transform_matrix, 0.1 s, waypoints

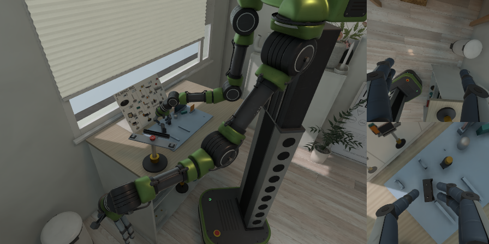R 493 -337 901, 3 -35 -94, -98 -20 5, 34, tips 0 -26 146, 12 25 147, -12 25 146. L 671 437 1020, 9 3 -100, 79 -61 6, 126, tips 0 75 145, 12 -74 147, -12 -74 147. Base. Camera 465 862 1803, -7 -79 -60, -100 9 1
right matrix: 0.203 -0.979 0.027 0.493 -0.917 -0.200 -0.346 -0.337 0.344 0.046 -0.938 0.901; gripper: 0.034; thumb: 0.000 -0.026 0.146; index: 0.012 0.025 0.147; middle: -0.012 0.025 0.146
left matrix: 0.602 0.793 0.094 0.671 0.794 -0.607 0.032 0.437 0.083 0.056 -0.995 1.020; gripper: 0.126; thumb: 0.000 0.075 0.145; index: 0.012 -0.074 0.147; middle: -0.012 -0.074 0.147
base: 0.000 0.000 0.000

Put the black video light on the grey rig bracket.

right matrix: 0.208 -0.978 0.019 0.493 -0.916 -0.202 -0.347 -0.337 0.343 0.054 -0.938 0.871; gripper: 0.035; thumb: 0.000 -0.026 0.145; index: 0.012 0.026 0.146; middle: -0.012 0.026 0.146
left matrix: 0.602 0.793 0.095 0.671 0.794 -0.607 0.032 0.437 0.083 0.056 -0.995 1.020
